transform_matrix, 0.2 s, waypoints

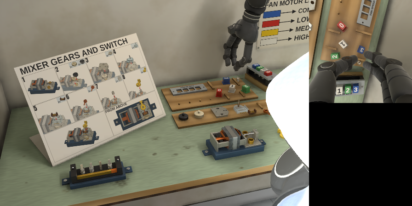R 303 -961 96, 25 0 -97, 64 -75 17, 13, tips 0 -19 177, 15 17 179, -15 17 178. Base. Camera 184 333 662, 29 -82 -50, -95 -31 -5
matrix: 0.723 0.644 0.250 0.303 0.665 -0.747 0.000 -0.961 0.187 0.166 -0.968 0.096; gripper: 0.013; thumb: 0.000 -0.019 0.177; index: 0.015 0.017 0.179; middle: -0.015 0.017 0.178
base: 0.000 0.000 0.000

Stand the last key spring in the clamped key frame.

matrix: 0.783 0.570 0.252 0.294 0.583 -0.812 0.023 -0.982 0.217 0.129 -0.968 0.077
